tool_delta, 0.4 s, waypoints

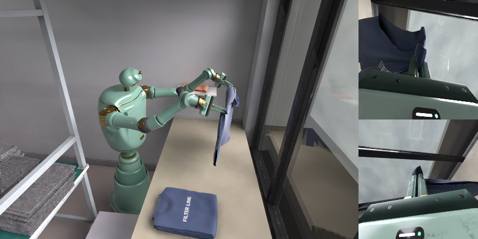R 242 499 1049, 95 32 1, -29 89 -35, 3. L 414 554 1615, 88 46 -8, 46 -89 -6, 5. Base. Camera 1877, 0 47 88, 100 -1 0

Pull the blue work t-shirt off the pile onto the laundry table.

R500500500500500500499 L500500500500500500499 B500500500
